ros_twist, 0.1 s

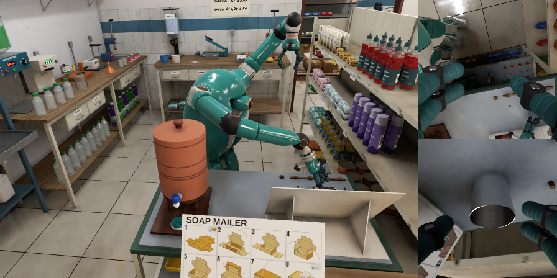R 682 -192 894, 51 13 -85, -26 97 -1, 67, tips 0 -43 145, 12 41 146, -12 42 147. L 316 196 1291, 0 0 -100, 97 25 0, 46, tips 0 32 146, 12 -31 147, -12 -31 146. Base. Camera 889 -1261 1666, -55 69 -47, 80 60 -4

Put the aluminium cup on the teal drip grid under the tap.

right_twist: {linear: {x: 0.062, y: 0.028, z: -0.086}, angular: {x: 0.00, y: 0.00, z: 0.00}}
right_gripper: {position: 0.067}
right_thumb: {thumb_x: 0.000, thumb_y: 0.000, thumb_z: 0.000}
right_index: {index_x: 0.000, index_y: 0.000, index_z: 0.000}
right_middle: {middle_x: 0.000, middle_y: 0.000, middle_z: 0.000}
left_twist: {linear: {x: 0.000, y: 0.000, z: 0.000}, angular: {x: 0.00, y: 0.00, z: 0.00}}
left_gripper: {position: 0.046}
left_thumb: {thumb_x: 0.000, thumb_y: 0.000, thumb_z: 0.000}
left_index: {index_x: 0.000, index_y: 0.000, index_z: 0.000}
left_middle: {middle_x: 0.000, middle_y: 0.000, middle_z: 0.000}
cmd_vel: {linear: {x: 0.000, y: 0.000}, angular: {z: 0.00}}
